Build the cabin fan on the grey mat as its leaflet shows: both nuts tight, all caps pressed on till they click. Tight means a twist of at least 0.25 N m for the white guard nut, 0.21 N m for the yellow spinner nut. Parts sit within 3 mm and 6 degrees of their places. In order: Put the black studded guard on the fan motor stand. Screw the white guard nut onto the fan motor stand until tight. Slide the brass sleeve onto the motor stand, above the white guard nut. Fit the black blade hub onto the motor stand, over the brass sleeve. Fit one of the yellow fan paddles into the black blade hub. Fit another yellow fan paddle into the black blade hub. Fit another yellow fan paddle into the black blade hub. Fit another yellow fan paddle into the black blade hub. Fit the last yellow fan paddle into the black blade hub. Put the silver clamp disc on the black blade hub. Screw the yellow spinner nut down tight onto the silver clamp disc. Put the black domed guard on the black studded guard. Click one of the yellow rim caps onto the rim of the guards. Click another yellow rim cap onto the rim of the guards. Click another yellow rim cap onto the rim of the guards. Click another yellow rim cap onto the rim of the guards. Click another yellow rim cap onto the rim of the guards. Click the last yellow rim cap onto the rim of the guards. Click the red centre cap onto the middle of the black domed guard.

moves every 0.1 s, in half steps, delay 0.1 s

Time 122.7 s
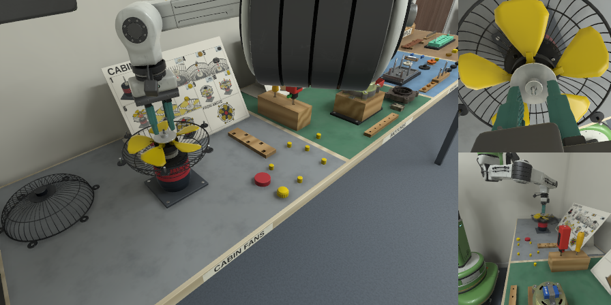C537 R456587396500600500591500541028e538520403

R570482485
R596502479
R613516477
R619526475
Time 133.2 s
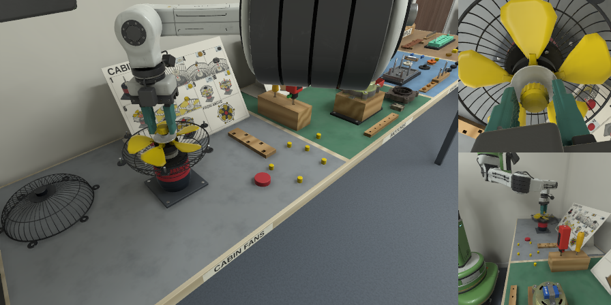C537 R455591396500600500400500492039e537533401

R502498500500384500500
R502500498498386500500e502486502
R500500500500386500500
R500500500500386500500
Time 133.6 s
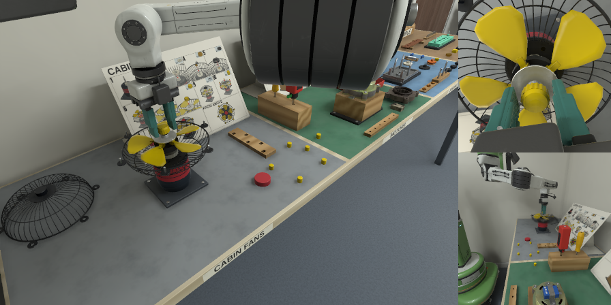C537 R455591396500600500439500421039e537529402

R500498500500384500500
R500498500498384500500
R500500500500386500500e498490502
R500500500500386500500
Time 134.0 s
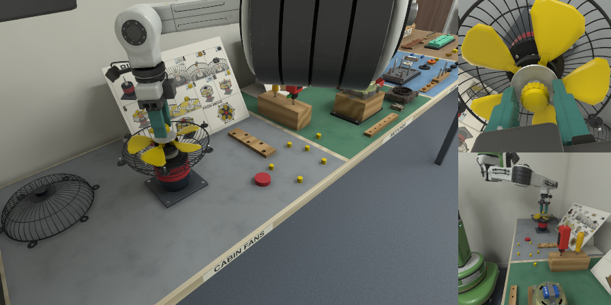C537 R455591396500600500517500401039e536525403

R500498498500386500500
R500498500500386500500
R500500500500386500500
R500500500498386500500e502496500
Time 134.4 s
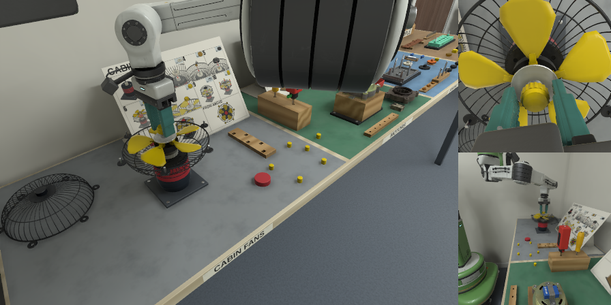C537 R455591396500600501584500446039e536522403

R500498500498384500500
R500498500500384500500
R500500500500386500500
R500500498500386500500
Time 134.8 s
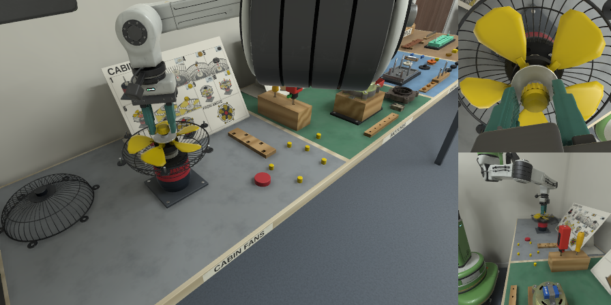C537 R455591396500600500597500526039e536520403

R500500500500386500500
R500500500500390500482
R500498500500416500500e500498500
R500498500500446500500
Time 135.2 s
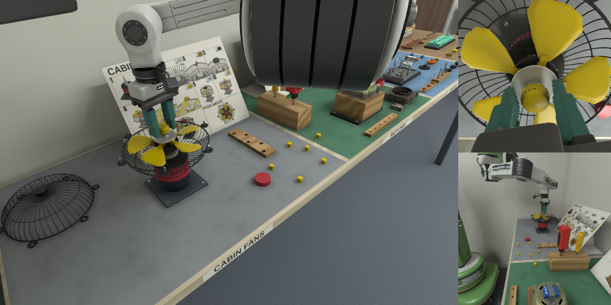C537 R455591396500600500554500584039e536518403

R500498500500474500500
hold
hold
hold
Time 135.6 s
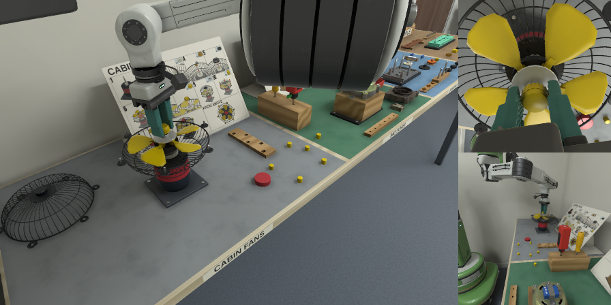C537 R455591396500600500543500590029e536518403

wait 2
R500500500500546500500
R500500500500592500500
R500500500500614500500
R500500500500614500500e504516498
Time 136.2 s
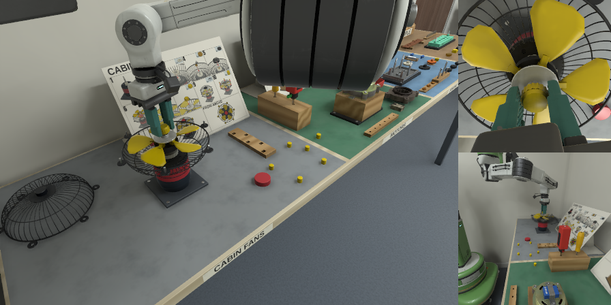C537 R455591396500600500576500564029e536519403

R500500498500614500500
R500500498500614500500
R500500498500614500500
R500500498500614500500
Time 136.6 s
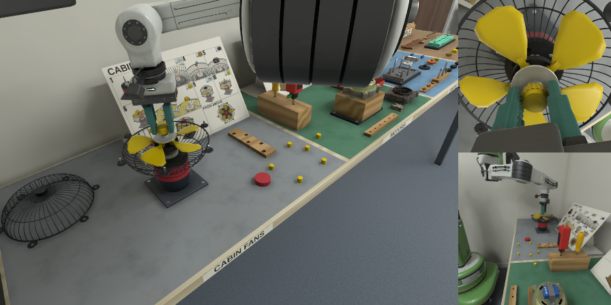C537 R455591396500600500599500487029e536521403

R500500498500616500500
R500500498500616500500
R500500500500614500500e502518498
R500500500500614500500
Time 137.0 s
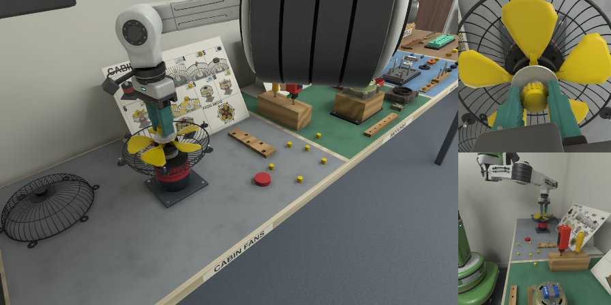C537 R455591396500600500557500418029e537524403

R500500500500614500500
R498500498500616500500
R498500500500616500500
R498500500500614500500e504524496
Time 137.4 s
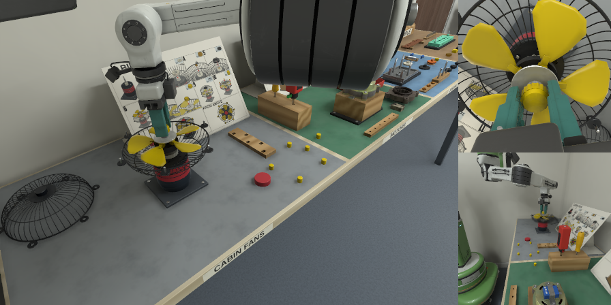C537 R455591396500600500478500402029e537526402

R500500500500614500500
R500500500502616500500
R500500500502616500500
R500500500500614500500
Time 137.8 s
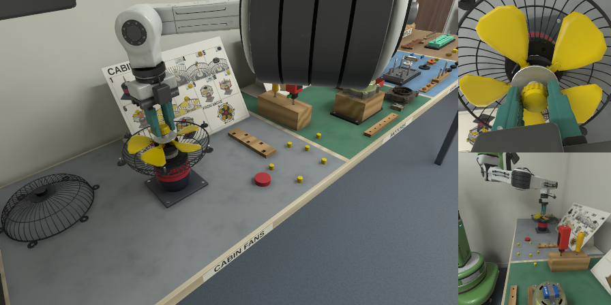C537 R455591396500600500413500450029e537531402

R500500500500614500500
R500500500500614500500
R500500500500614500500e501530494
R500500500500616500500
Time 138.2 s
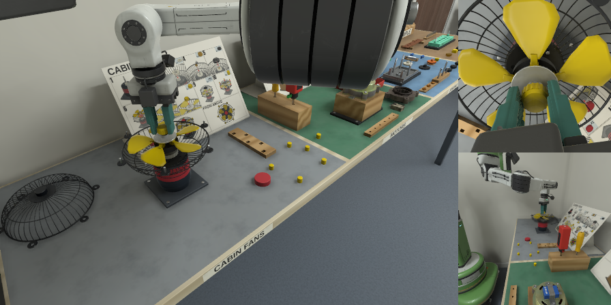C537 R455591396500600500405500530029e537535401

R500500500500616500500
R500500500500610500510
R500500500500584500509
R500500500500554500500
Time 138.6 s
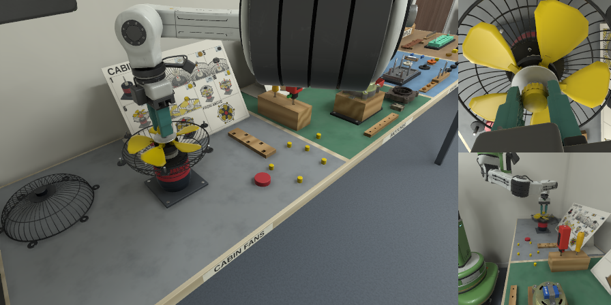C537 R455591396500600500455500589029e537540400

R500500500500526500500
hold
hold
hold
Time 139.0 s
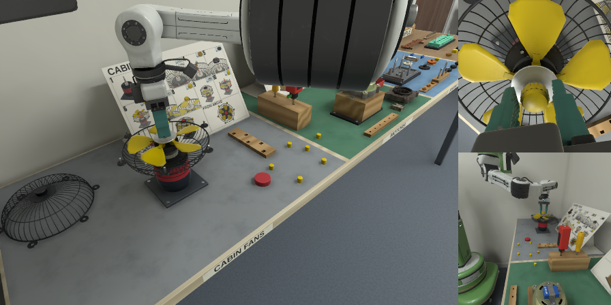C537 R455591396500600500471500596038e537541399

hold
R500500498500454500500
R500498498500408500500
R500498500500386500500
R500500500500386500500
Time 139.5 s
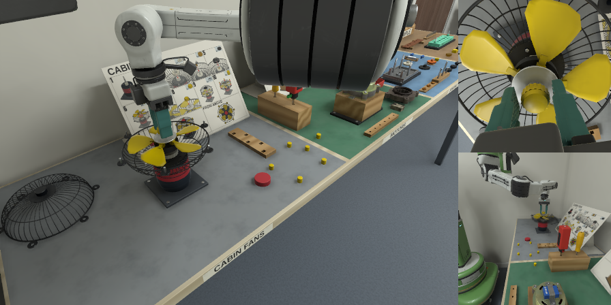C537 R455591396500600500434500575038e537537400

R500500500500386500500e502482504
R502498500500386500500
R502498500500386500500
R500498500500386502500
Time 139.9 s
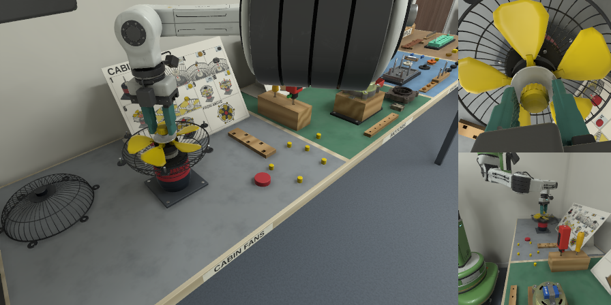C537 R455591396501600500400501502038e537532401

R500500498500384500500
R500500500500386500500
R500500500500386500500e500488502
R500500500500386500500
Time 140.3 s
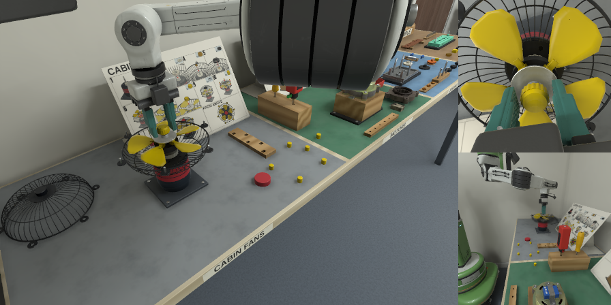C537 R455591396500600500431500428038e537528402

R500498500500384500500
R500498500500384500500
R500500500500386500500
R500500500500386500500e502494500
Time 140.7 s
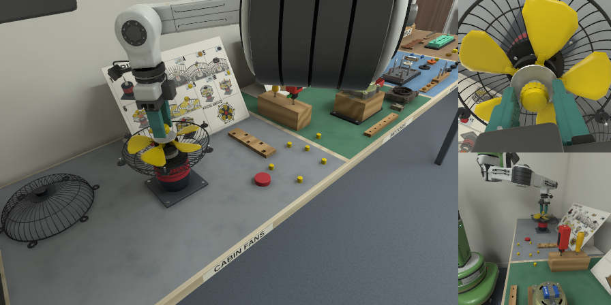C537 R455591396500600501507501400038e536524403

R500498500498386500500
R500498500498386500500
R500500500500386500500
R500500500500386500500
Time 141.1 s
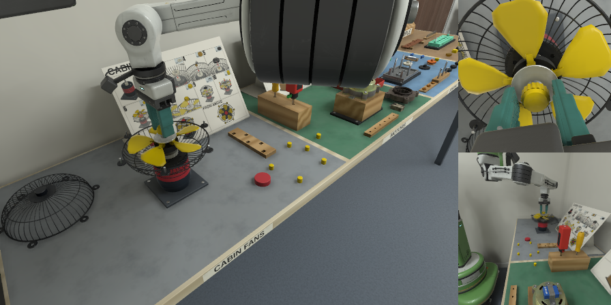C537 R455591396500600500578500437038e536522403

R500500500500384500500
R500498500500384500500e500496500
R500498498500386500500
R500500498500386500500
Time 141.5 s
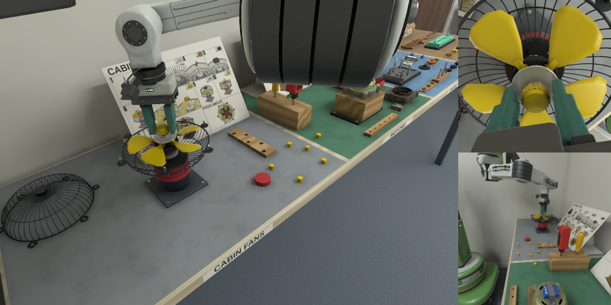C537 R455591396500600500599500516038e536520403

R500500500500386500500
R500498500500390500482
R500498500500416500500
R500500500500446500500
